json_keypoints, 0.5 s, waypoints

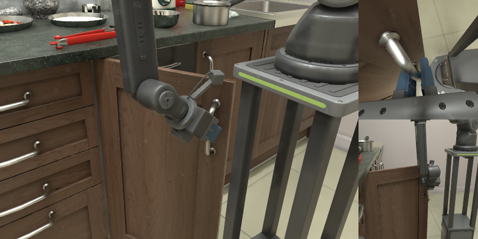R 205 28 714, 2 -77 -63, -100 -5 2, 12. Camera -259 450 1052, 73 -52 -45, -57 -82 3
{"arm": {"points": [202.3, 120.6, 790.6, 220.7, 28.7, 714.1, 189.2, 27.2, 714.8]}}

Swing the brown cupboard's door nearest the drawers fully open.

{"arm": {"points": [177.5, 244.6, 791.1, 186.3, 152.3, 714.2, 165.9, 152.6, 714.3]}}
